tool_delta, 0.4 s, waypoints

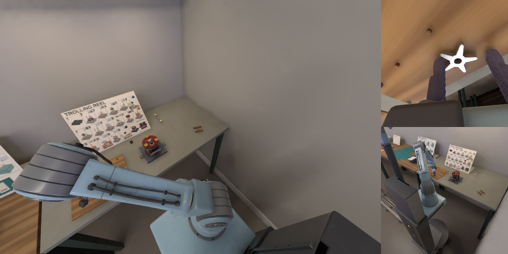R -436 685 248, -1 100 0, 100 1 6, 50. Base. Camera 1513, 0 70 71, 100 0 0

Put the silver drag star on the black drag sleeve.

R500501505500500500484
